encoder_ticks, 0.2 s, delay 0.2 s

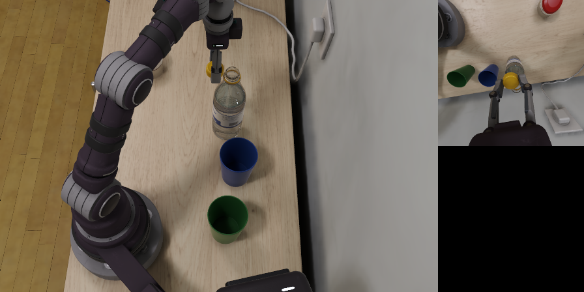R joints -10 28 1 63 15 89 -142, 295 46 241, 0 0 -100, 66 76 0, 31. Camera -42 -278 879, 33 29 -90, 72 -70 4
1929,2366,2057,2763,2214,3062,427,31

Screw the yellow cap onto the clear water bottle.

1929,2387,2048,2728,2203,3075,421,0
